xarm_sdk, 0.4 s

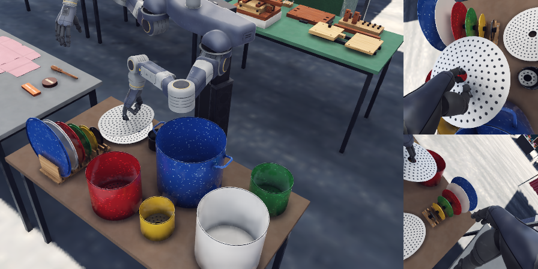R 403 -404 520, -12 -8 -99, 81 57 -14, 96, tips 15 -12 123, 21 106 124, 4 106 125, -13 107 122, -28 104 102. L 332 54 340, -39 31 -87, -76 43 50, 31, tips 23 -76 100, 24 -131 108, 4 -112 125, -10 -38 59, -21 -37 54. Base. Camera 1007 1223 1345, -50 -58 -64, -78 62 5
right.set_servo_cartesian([403.1, -404.1, 520.3, -171.8, 0.0, 124.9])
right.set_gripper_position(850)
right.move_thumb(14.9, -12.0, 123.1)
right.move_index(21.1, 105.6, 124.2)
right.move_middle(4.0, 106.3, 125.3)
right.move_ring(-12.5, 106.7, 121.6)
right.move_little(-28.1, 104.4, 102.2)
left.set_servo_cartesian([332.3, 53.7, 340.0, 150.2, 4.2, -121.7])
left.set_gripper_position(274)
left.move_thumb(23.4, -75.7, 100.1)
left.move_index(24.1, -131.4, 108.5)
left.move_middle(4.2, -111.8, 124.8)
left.move_ring(-9.9, -37.6, 59.1)
left.move_little(-21.0, -37.5, 54.1)
base.move(0.0, 0.0, 0.0)

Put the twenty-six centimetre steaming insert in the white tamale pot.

right.set_servo_cartesian([403.1, -404.0, 520.8, -171.8, 0.0, 124.9])
left.set_servo_cartesian([351.7, 153.7, 359.7, 150.1, 4.0, -112.4])
left.set_gripper_position(249)
left.move_thumb(23.2, -76.5, 99.9)
left.move_index(34.4, -139.8, 99.4)
left.move_middle(-1.7, -97.0, 126.7)
left.move_ring(-10.1, -38.2, 58.8)
left.move_little(-20.4, -37.5, 54.2)
base.move(0.1, 0.0, 0.0)
